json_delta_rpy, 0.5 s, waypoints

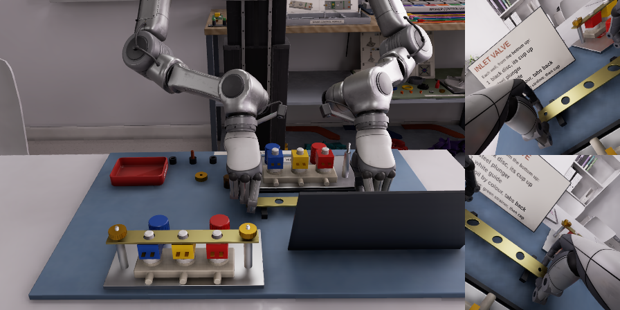R 684 -33 27, 3 0 -100, 100 2 3, 14, tips 16 29 122, 18 70 123, 7 47 71, -11 45 62. L 681 195 28, 3 0 -100, -100 -2 -3, 13, tips 16 -30 122, 18 -72 123, 7 -47 71, -11 -45 62. Base. Camera 1364 -44 518, -88 -3 -48, -2 100 -2

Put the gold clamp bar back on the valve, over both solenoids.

{"right": {"position": {"x": -47.9, "y": -1.1, "z": 87.2}, "grip": 0.00, "thumb": {"thumb_x": -0.1, "thumb_y": 8.4, "thumb_z": -2.0}, "index": {"index_x": 1.1, "index_y": -8.7, "index_z": -3.1}, "middle": {"middle_x": 0.0, "middle_y": 1.0, "middle_z": -3.0}, "ring": {"ring_x": 0.0, "ring_y": 0.7, "ring_z": -1.7}}, "left": {"position": {"x": -46.7, "y": -1.2, "z": 87.0}, "rotation": {"roll": 0.1, "pitch": 0.0, "yaw": 0.0}, "grip": 0.00, "thumb": {"thumb_x": 0.0, "thumb_y": -9.0, "thumb_z": -3.0}, "index": {"index_x": 1.1, "index_y": 8.7, "index_z": -3.0}, "middle": {"middle_x": 0.0, "middle_y": -1.0, "middle_z": -3.0}, "ring": {"ring_x": 0.0, "ring_y": -0.6, "ring_z": -1.6}}, "base": {"forward": 0.2, "left": -0.1, "turn_left": 0.0}}
